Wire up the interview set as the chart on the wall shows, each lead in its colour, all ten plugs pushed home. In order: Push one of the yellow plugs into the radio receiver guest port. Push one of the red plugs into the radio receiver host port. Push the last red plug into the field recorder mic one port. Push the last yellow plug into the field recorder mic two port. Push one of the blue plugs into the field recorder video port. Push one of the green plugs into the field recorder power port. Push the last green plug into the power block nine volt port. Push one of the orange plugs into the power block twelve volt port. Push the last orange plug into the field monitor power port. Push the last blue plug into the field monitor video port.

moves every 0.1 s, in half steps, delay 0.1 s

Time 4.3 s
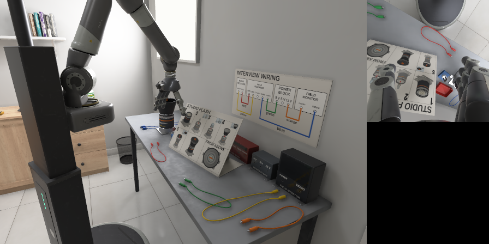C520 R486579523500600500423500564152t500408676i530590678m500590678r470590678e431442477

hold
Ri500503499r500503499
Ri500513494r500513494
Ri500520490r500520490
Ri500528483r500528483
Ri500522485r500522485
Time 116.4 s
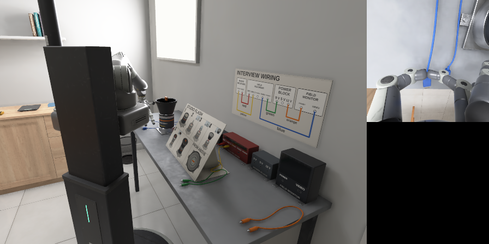C520 R428636632506600494547492412000t500487657i530625656m500508660r470624657e414519550

hold
R499486489
R497470476500496500500
R496456456500492500500
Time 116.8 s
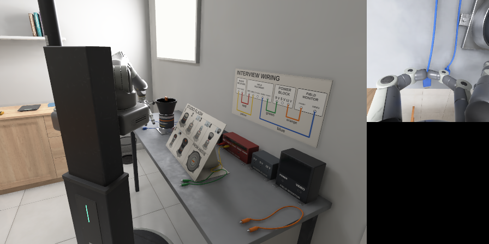C520 R428634630506600495548492413000t500487657i530626655m500508660r470626655e412514548

R499452435499488499500
R502448421499484499500
R502446411497482500500
R506446406496478499500
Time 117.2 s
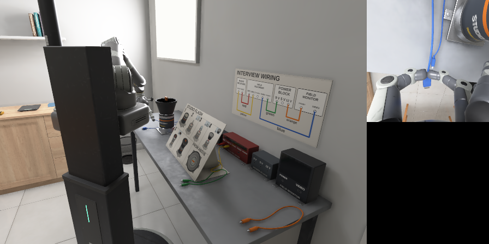C520 R428623615507600496557493418000t500487657i530626655m500508660r470626655e408491540

R511446405496474499500
R515446406496472499500
R518446406497470497500
R526446408497468497500
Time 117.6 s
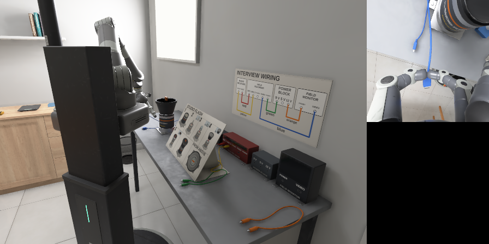C520 R430611594508600496572491431000t500487657i530626655m500508660r470626655e408471526

R531446412496466499500
R541444419496460499500
R550442424497456497500
R559440432497454497500
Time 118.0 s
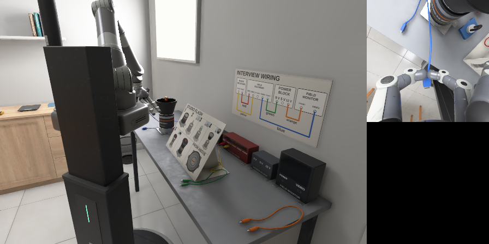C520 R438599576510599498589490455000t500487657i530626655m500508660r470626655e416454511

R569440441497452497500
R581442455497448497500
R587446466497446497500
R594450480498446496500
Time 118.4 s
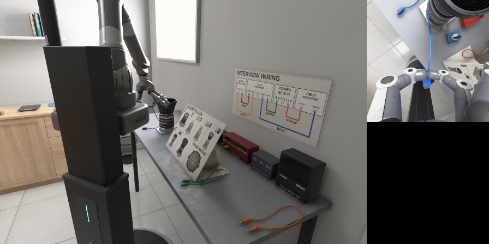C520 R454586564511599502599489493000t500487657i530626655m500508660r470626655e429443496

R597454491498446496500
R600460499499446499500
R602464509500444497500
R604468513500446497500
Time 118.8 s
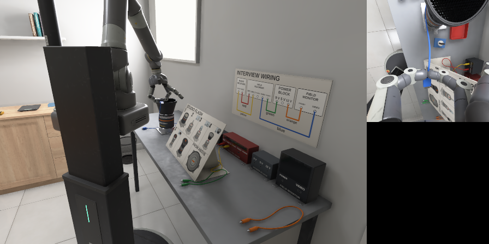C520 R476576562511599507593487535000t500487657i530627655m500508660r470626655e439441490

R603474514500446497500
R603480517501446499500
R603484517501446499500
R601490516503446500500
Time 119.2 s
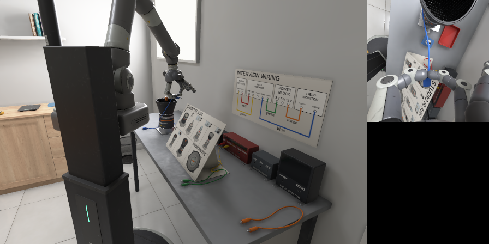C520 R498571566508599512570486570000t500487657i530627655m500508660r470626655e450443493

R601496513503446500500
R604502507504444498500
R605510503504440498500
R603520490503440500500
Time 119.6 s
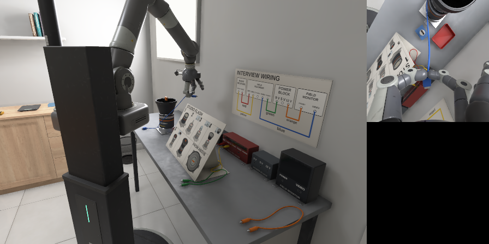C520 R521570568502599516534484593000t500487657i530627655m500508660r470626655e466449497

R599530479503440500500
R593540465503442500500
R584548455503446500500
R572556444503450500500
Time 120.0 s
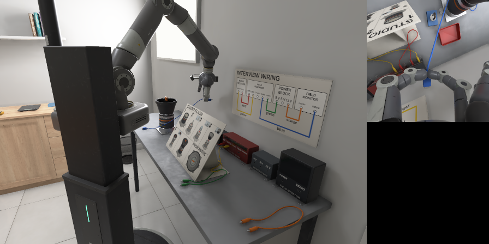C520 R543578562494599516489484598000t500487657i530627655m500508660r470626655e485458497

R562560437503456500500
R552564431503460500500
R540564426504466498500
R530566422504472498500
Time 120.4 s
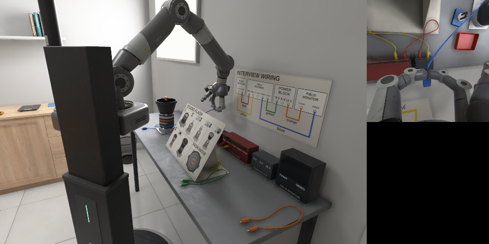C520 R555592548488598515457481588000t500487657i530627655m500508660r470626655e499466491

R524566419501474499500
R520566418501480499500
R513568417501484499500
R510568417501490499500
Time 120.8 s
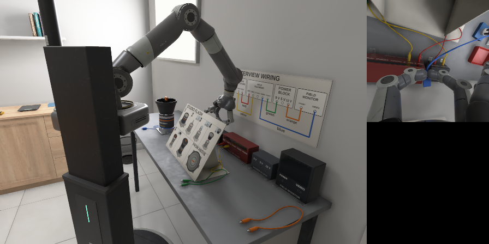C520 R561607530486598514442480579000t500487657i530627655m500508660r470626655e508472483

R510568417501496499500
R511570419501502496500
R513570420501510496500
R515566430501520496500
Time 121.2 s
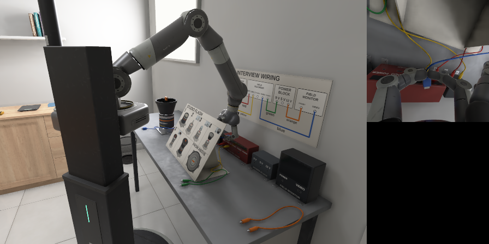C520 R563623512488598515440480577000t500487657i530627655m500508660r470626655e516479474

R520562442501526496500
R518550459501528496500
R517536475501526496500
R511518488500516497500
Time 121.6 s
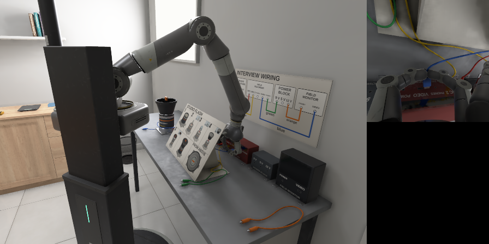C520 R567635500493598518455481587000t500487657i530627655m500508660r470626655e521485469

R504504496500506497500
hold
hold
R500500500
